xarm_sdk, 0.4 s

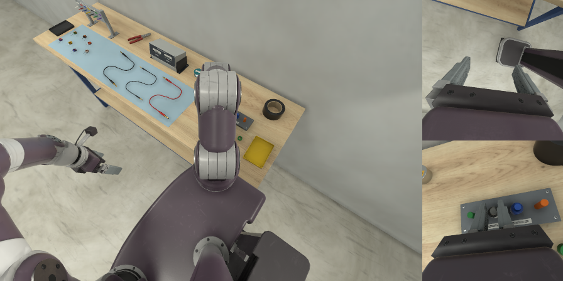R 245 -600 46, 0 -70 -71, -100 1 -1, 24. L 419 -3 232, -5 -24 -97, -100 -4 6, 94. Camera -22 -52 879, 26 -35 -90, -81 -59 0
right.set_servo_cartesian([245.3, -600.0, 46.5, -179.1, -44.7, -91.0])
right.set_gripper_position(216)
left.set_servo_cartesian([419.0, -3.1, 232.4, 176.5, -13.7, -87.1])
left.set_gripper_position(850)

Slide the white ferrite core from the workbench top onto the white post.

right.set_servo_cartesian([245.4, -599.4, 45.1, -179.2, -44.7, -90.9])
right.set_gripper_position(342)
left.set_servo_cartesian([419.4, -3.5, 232.2, 176.4, -13.7, -87.1])
